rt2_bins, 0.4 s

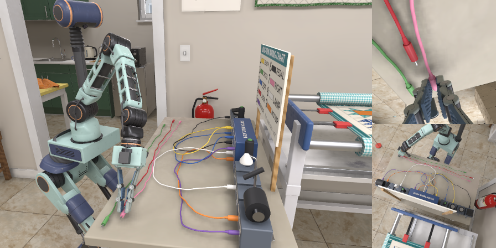R 492 -330 42, 13 -49 -86, 97 24 1, 11. Base. Camera 918 -838 548, -37 86 -35, 92 39 0

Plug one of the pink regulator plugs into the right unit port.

0 155 182 166 128 127 191 255 128 128 128
